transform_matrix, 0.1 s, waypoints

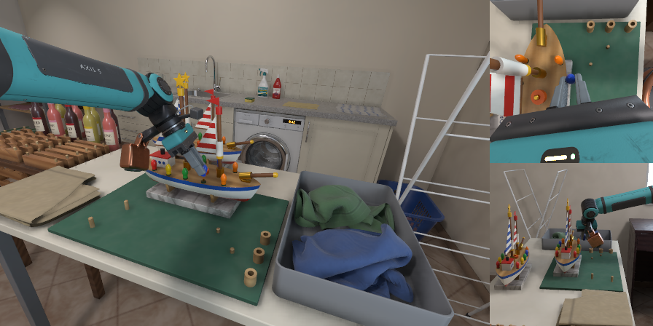R 770 -21 170, 17 -52 -84, -95 -32 1, 16. Base. Camera 276 -338 443, 86 33 -40, 38 -92 5
matrix: 0.274 -0.946 0.171 0.770 -0.793 -0.323 -0.517 -0.021 0.545 0.006 -0.839 0.170; gripper: 0.016
base: 0.000 0.000 0.000

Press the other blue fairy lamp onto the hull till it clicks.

matrix: 0.365 -0.868 0.336 0.792 -0.639 -0.496 -0.588 -0.001 0.677 0.000 -0.736 0.154; gripper: 0.000
